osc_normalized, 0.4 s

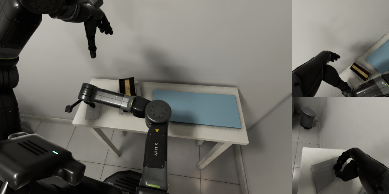R 447 228 36, 4 -3 -100, 50 86 0, 22, tips 15 28 124, 24 65 126, 6 65 125, -10 40 66, -22 39 59. L 474 37 441, 0 0 -100, -100 0 0, 96, tips 15 12 123, 21 -106 124, 4 -106 125, -13 -107 122, -28 -104 102. Base. Camera 115 -240 742, 52 22 -83, 28 -96 -8

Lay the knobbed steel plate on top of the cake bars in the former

[0.000, 0.000, 0.000, 0.000, 0.000, 0.000, 0.92, 0.018, 0.159, -0.070, -0.012, -0.069, -0.032, -0.006, -0.060, -0.034, 0.000, 0.000, -0.015, 0.006, 0.002, -0.022, 0.000, 0.000, 0.000, 0.000, 0.000, 0.000, -1.00, 0.000, 0.000, 0.000, 0.000, 0.000, 0.000, 0.000, 0.000, 0.000, 0.000, 0.000, 0.000, 0.000, 0.000, 0.000, 0.000, 0.000, 0.000]
